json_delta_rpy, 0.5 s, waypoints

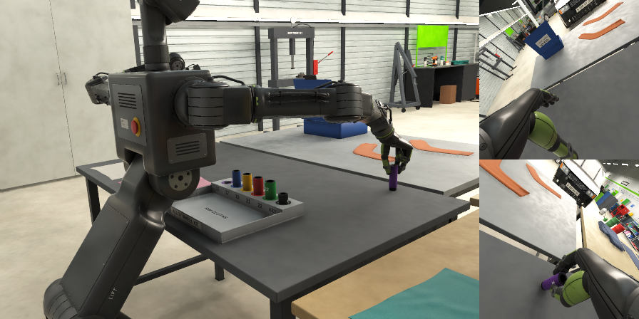R 707 -228 69, -1 0 -100, 99 -17 -1, 18, tips 16 30 123, 23 62 125, 6 64 125, -10 40 59, -21 40 54. L 413 473 246, 1 0 -100, -97 -24 -1, 96, tips 15 12 123, 21 -106 124, 4 -106 125, -13 -107 122, -28 -104 102. Base. Camera -436 -1012 439, 55 80 -23, 81 -58 -5

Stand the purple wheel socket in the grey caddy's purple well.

{"right": {"position": {"x": -13.1, "y": 11.4, "z": 43.9}, "grip": 0.03, "thumb": {"thumb_x": 1.0, "thumb_y": 14.5, "thumb_z": -3.9}, "index": {"index_x": -0.9, "index_y": -6.7, "index_z": -1.6}, "middle": {"middle_x": -0.5, "middle_y": -8.5, "middle_z": -2.8}, "ring": {"ring_x": 0.0, "ring_y": 1.4, "ring_z": -2.8}, "little": {"little_x": 0.1, "little_y": 0.9, "little_z": -1.6}}, "left": {"position": {"x": 0.0, "y": -0.4, "z": 0.2}}, "base": {"forward": 0.4, "left": 0.4, "turn_left": 0.0}}
